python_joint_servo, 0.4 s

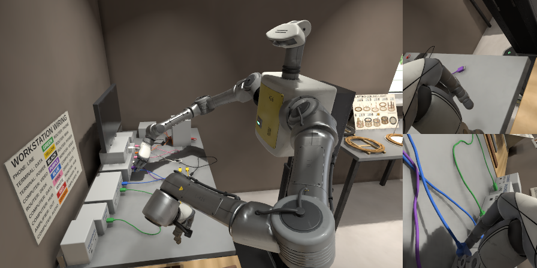R joints 38 52 -51 85 91 -35 -84, 710 -288 56, 55 1 -84, -1 100 0, 5, tips 16 36 134, 17 65 136, 7 49 68, -11 46 60. L joints 46 69 -59 113 111 -68 -85, 486 269 142, 8 -5 -100, 57 82 0, 19, tips 15 -26 134, 16 -75 135, 7 -47 80, -11 -43 71. Torso joints 788. Base. Camera 506 828 776, -12 -90 -42, -99 13 1
right.servo_j([0.662, 0.915, -0.893, 1.484, 1.581, -0.618, -1.459])
right.gripper.move(0.005)
right.move_thumb(0.016, 0.036, 0.134)
right.move_index(0.017, 0.065, 0.136)
right.move_middle(0.007, 0.049, 0.068)
right.move_ring(-0.011, 0.046, 0.060)
left.servo_j([0.801, 1.212, -1.027, 1.973, 1.943, -1.184, -1.480])
left.gripper.move(0.019)
left.move_thumb(0.015, -0.026, 0.134)
left.move_index(0.016, -0.075, 0.135)
left.move_middle(0.007, -0.047, 0.080)
left.move_ring(-0.011, -0.043, 0.071)
torso.move(0.788)
base.move(0.000, 0.000, 0.000)

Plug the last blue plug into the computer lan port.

right.servo_j([0.664, 0.878, -0.896, 1.420, 1.604, -0.614, -1.516])
right.gripper.move(0.000)
right.move_thumb(0.022, 0.047, 0.131)
right.move_index(0.019, 0.052, 0.132)
right.move_ring(-0.011, 0.045, 0.061)
left.servo_j([0.801, 1.212, -1.027, 1.973, 1.944, -1.185, -1.480])
left.move_middle(0.006, -0.047, 0.079)
